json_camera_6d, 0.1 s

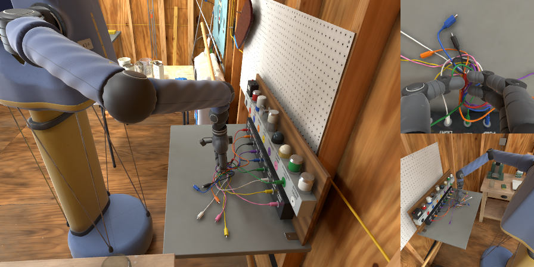R 97 144 1152, 10 83 55, -3 -55 83, 4, tips 0 -16 158, 15 8 158, -15 11 160. Base. Camera 837, 1 -84 -54
{"arm": {"position": [0.097, 0.144, 1.152], "rotation": [-0.995, 0.101, 0.026, -0.034, -0.552, 0.833], "gripper": 0.004, "thumb": [0.000, -0.016, 0.158], "index": [0.015, 0.008, 0.158], "middle": [-0.015, 0.011, 0.160]}, "base": [0.000, 0.000, 0.000]}

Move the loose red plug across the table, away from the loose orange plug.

{"arm": {"position": [0.097, 0.136, 1.148], "rotation": [-0.995, 0.065, 0.078, 0.029, -0.554, 0.832], "gripper": 0.028, "thumb": [0.000, -0.025, 0.159], "index": [0.015, 0.025, 0.160], "middle": [-0.015, 0.025, 0.160]}, "base": [0.000, 0.000, 0.000]}
